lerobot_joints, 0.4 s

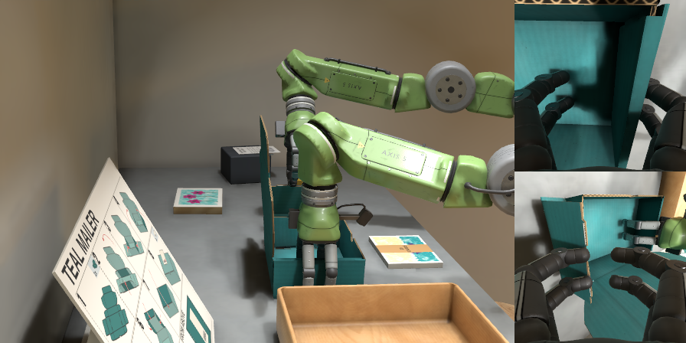R joints -2 11 74 15 87 -135 -45, 549 -39 129, -16 58 -80, -21 77 60, 21, tips 19 -18 130, 18 19 130, -18 18 130, -18 -18 130. L joints -2 -18 72 49 48 -129 -26, 494 173 15, 1 -3 -100, -26 97 -3, 71, tips 18 43 145, 18 -44 145, -18 -42 145, -18 43 145. Torso joints 671. Base. Camera 353 1311 517, 20 -94 -26, -98 -21 2
{"right_j1.pos": -1.6, "right_j2.pos": 11.3, "right_j3.pos": 73.6, "right_j4.pos": 14.9, "right_j5.pos": 87.3, "right_j6.pos": -134.7, "right_j7.pos": -44.9, "right_grip.pos": 17, "right_thumb_x.pos": 18.6, "right_thumb_y.pos": -18.2, "right_thumb_z.pos": 130.3, "right_index_x.pos": 18.4, "right_index_y.pos": 19.3, "right_index_z.pos": 130.3, "right_middle_x.pos": -18.4, "right_middle_y.pos": 18.0, "right_middle_z.pos": 130.2, "right_ring_x.pos": -18.4, "right_ring_y.pos": -17.6, "right_ring_z.pos": 129.8, "left_j1.pos": -2.4, "left_j2.pos": -17.7, "left_j3.pos": 72.4, "left_j4.pos": 48.7, "left_j5.pos": 47.9, "left_j6.pos": -128.8, "left_j7.pos": -26.1, "left_grip.pos": 56, "left_thumb_x.pos": 18.1, "left_thumb_y.pos": 42.9, "left_thumb_z.pos": 144.9, "left_index_x.pos": 18.4, "left_index_y.pos": -44.1, "left_index_z.pos": 145.3, "left_middle_x.pos": -18.4, "left_middle_y.pos": -42.1, "left_middle_z.pos": 145.3, "left_ring_x.pos": -18.4, "left_ring_y.pos": 43.4, "left_ring_z.pos": 145.4, "t1.pos": 671.2, "forward.pos": 0.0, "left.pos": 0.0, "turn_left.pos": 0.0}

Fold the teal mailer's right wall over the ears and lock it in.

{"right_j1.pos": 9.1, "right_j2.pos": 24.5, "right_j3.pos": 53.4, "right_j4.pos": 12.3, "right_j5.pos": 94.1, "right_j6.pos": -136.9, "right_j7.pos": -56.0, "right_grip.pos": 12, "right_thumb_x.pos": 18.6, "right_thumb_y.pos": -16.1, "right_thumb_z.pos": 130.2, "right_index_x.pos": 18.4, "right_index_y.pos": 13.0, "right_index_z.pos": 129.9, "right_middle_x.pos": -18.4, "right_middle_y.pos": 13.2, "right_middle_z.pos": 129.6, "right_ring_x.pos": -18.4, "right_ring_y.pos": -13.2, "right_ring_z.pos": 129.9, "left_j1.pos": -3.3, "left_j2.pos": -17.5, "left_j3.pos": 72.0, "left_j4.pos": 47.3, "left_j5.pos": 45.5, "left_j6.pos": -127.6, "left_j7.pos": -25.8, "left_grip.pos": 62, "left_thumb_x.pos": 18.2, "left_thumb_y.pos": 42.5, "left_thumb_z.pos": 145.5, "left_index_x.pos": 18.4, "left_index_y.pos": -50.7, "left_index_z.pos": 146.4, "left_middle_x.pos": -18.4, "left_middle_y.pos": -42.9, "left_middle_z.pos": 145.3, "left_ring_x.pos": -18.4, "left_ring_y.pos": 43.8, "left_ring_z.pos": 145.6, "t1.pos": 667.5, "forward.pos": 0.0, "left.pos": -0.1, "turn_left.pos": 0.0}
